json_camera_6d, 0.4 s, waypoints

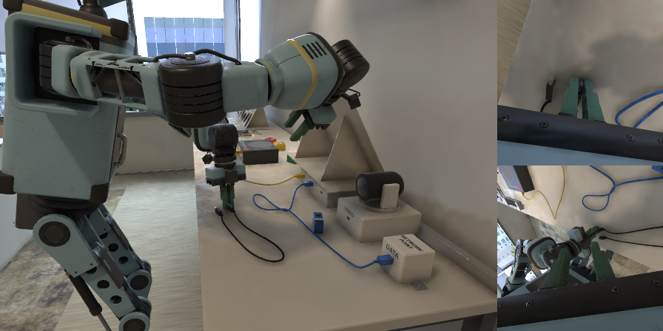R 109 -87 761, -38 52 76, 27 85 -45, 32. L -62 118 934, 6 97 22, 85 -16 50, 8. Base. Camera 417, -1 -95 -31
{"right": {"position": [0.109, -0.087, 0.761], "rotation": [0.885, -0.038, 0.464, 0.272, 0.851, -0.449], "gripper": 0.032}, "left": {"position": [-0.062, 0.118, 0.934], "rotation": [-0.523, -0.156, 0.838, 0.851, -0.162, 0.500], "gripper": 0.008}, "base": [0.000, 0.000, 0.000]}

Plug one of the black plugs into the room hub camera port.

{"right": {"position": [0.108, -0.087, 0.763], "rotation": [0.885, -0.038, 0.464, 0.271, 0.851, -0.449], "gripper": 0.032}, "left": {"position": [-0.058, 0.058, 0.923], "rotation": [-0.496, -0.126, 0.859, 0.864, -0.177, 0.472], "gripper": 0.000}, "base": [0.000, 0.000, 0.000]}
